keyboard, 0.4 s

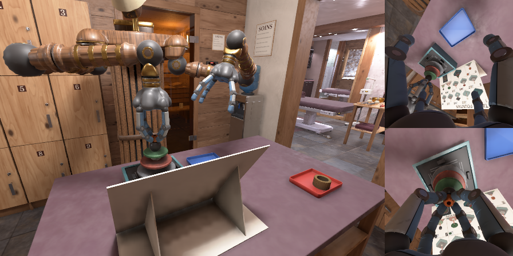R -137 240 619, 0 100 0, 81 0 -59, 21, tips 0 -21 178, 21 0 178, 0 20 178, -20 1 177. L 100 151 796, -30 94 -17, 82 34 45, 195, tips 0 110 179, 110 0 179, 0 -110 179, -110 0 178. Base. Camera 469, 0 32 95, 100 -1 0

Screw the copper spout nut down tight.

R> e41 x15 middle -1 0 -1
